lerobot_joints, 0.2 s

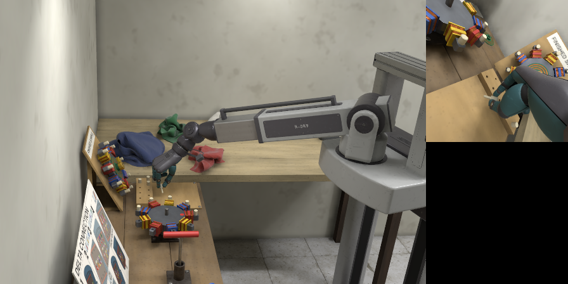R joints 47 72 138 36 -47 -78, 564 -437 59, 4 -17 -98, 99 14 2, 0, tips 16 39 122, 16 61 122, 6 34 78, -8 29 71, -17 31 63. Torso joints 715. Base. Camera 1131 1182 986, -39 -83 -40, -91 40 7
{"j1.pos": 47.4, "j2.pos": 71.9, "j3.pos": 137.9, "j4.pos": 35.9, "j5.pos": -46.8, "j6.pos": -77.8, "grip.pos": 0, "thumb_x.pos": 16.5, "thumb_y.pos": 38.5, "thumb_z.pos": 122.4, "index_x.pos": 15.9, "index_y.pos": 61.3, "index_z.pos": 122.0, "middle_x.pos": 6.4, "middle_y.pos": 33.8, "middle_z.pos": 78.3, "ring_x.pos": -8.0, "ring_y.pos": 29.4, "ring_z.pos": 70.9, "little_x.pos": -17.1, "little_y.pos": 30.6, "little_z.pos": 63.2, "t1.pos": 715.0, "forward.pos": 0.0, "left.pos": 0.0, "turn_left.pos": 0.0}

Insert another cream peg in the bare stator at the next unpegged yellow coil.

{"j1.pos": 46.0, "j2.pos": 71.2, "j3.pos": 126.9, "j4.pos": 37.2, "j5.pos": -41.3, "j6.pos": -86.6, "grip.pos": 0, "thumb_x.pos": 17.0, "thumb_y.pos": 43.1, "thumb_z.pos": 121.0, "index_x.pos": 15.9, "index_y.pos": 58.0, "index_z.pos": 121.8, "middle_x.pos": 6.4, "middle_y.pos": 33.8, "middle_z.pos": 78.2, "ring_x.pos": -8.2, "ring_y.pos": 29.2, "ring_z.pos": 69.9, "little_x.pos": -16.7, "little_y.pos": 31.1, "little_z.pos": 64.4, "t1.pos": 715.0, "forward.pos": -0.1, "left.pos": 0.2, "turn_left.pos": 0.0}
